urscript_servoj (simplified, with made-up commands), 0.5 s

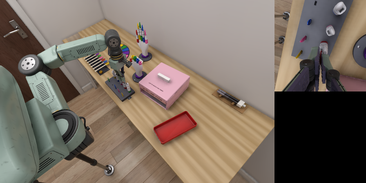R joints -92 109 81 114 66 94 49, 571 222 892, -8 -3 -100, 95 31 -9, 2. Torso joints 583. Base. Camera 360 -337 1495, 28 55 -79, 78 -61 -15
servoj([-1.6115, 1.9060, 1.4189, 1.9869, 1.1458, 1.6338, 0.8473])
rq_move(251)
set_torso([0.583])
set_base([0.000, 0.000, 0.0000])

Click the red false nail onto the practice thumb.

servoj([-1.6123, 1.9003, 1.4257, 1.9921, 1.1540, 1.6274, 0.8480])
rq_move(255)
set_base([0.000, 0.000, -0.0002])
